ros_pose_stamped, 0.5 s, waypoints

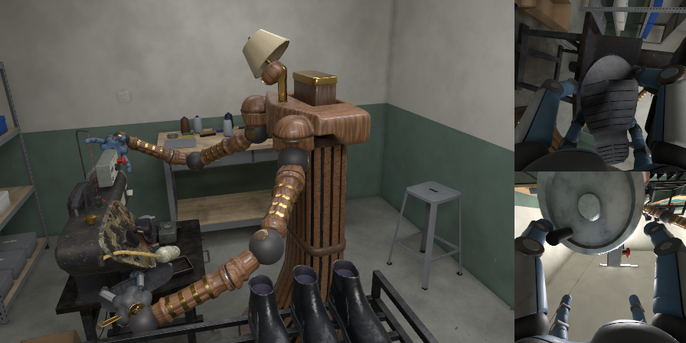R 798 -262 1261, 18 98 -1, -69 13 71, 195, tips 0 -115 176, 110 0 179, 0 110 179, -110 0 179. L 769 360 927, 22 -92 -32, 80 -1 60, 96, tips 0 78 178, 39 -7 178, 3 -38 178, -74 11 178. Base. Camera 634 1615 1823, -26 -90 -36, -96 29 -4
right_pose: {position: {x: 0.7980, y: -0.2617, z: 1.2607}, orientation: {x: -0.208, y: 0.679, z: 0.625, w: 0.324}}
right_gripper: {position: 0.1954}
right_thumb: {thumb_x: 0.0000, thumb_y: -0.1153, thumb_z: 0.1764}
right_index: {index_x: 0.1100, index_y: 0.0002, index_z: 0.1789}
right_middle: {middle_x: 0.0000, middle_y: 0.1099, middle_z: 0.1785}
right_ring: {ring_x: -0.1100, ring_y: 0.0002, ring_z: 0.1788}
left_pose: {position: {x: 0.7691, y: 0.3598, z: 0.9270}, orientation: {x: 0.687, y: 0.434, z: -0.186, w: 0.552}}
left_gripper: {position: 0.0959}
left_thumb: {thumb_x: 0.0000, thumb_y: 0.0775, thumb_z: 0.1779}
left_index: {index_x: 0.0393, index_y: -0.0073, index_z: 0.1779}
left_middle: {middle_x: 0.0029, middle_y: -0.0380, middle_z: 0.1784}
left_ring: {ring_x: -0.0744, ring_y: 0.0115, ring_z: 0.1784}
base: {forward: 0.0000, left: 0.0000, turn_left: 0.000}

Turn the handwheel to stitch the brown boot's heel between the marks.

right_pose: {position: {x: 0.7601, y: -0.2580, z: 1.2923}, orientation: {x: -0.211, y: 0.676, z: 0.626, w: 0.327}}
right_thumb: {thumb_x: 0.0000, thumb_y: -0.1048, thumb_z: 0.1808}
left_pose: {position: {x: 0.7636, y: 0.3580, z: 0.9277}, orientation: {x: 0.692, y: 0.431, z: -0.183, w: 0.549}}
left_gripper: {position: 0.0809}
left_thumb: {thumb_x: 0.0020, thumb_y: 0.0425, thumb_z: 0.1728}
left_index: {index_x: -0.0002, index_y: 0.0202, index_z: 0.1536}
left_middle: {middle_x: -0.0160, middle_y: 0.0030, middle_z: 0.1543}
left_ring: {ring_x: -0.0355, ring_y: -0.0235, ring_z: 0.1693}
base: {forward: 0.0000, left: 0.0001, turn_left: 0.000}
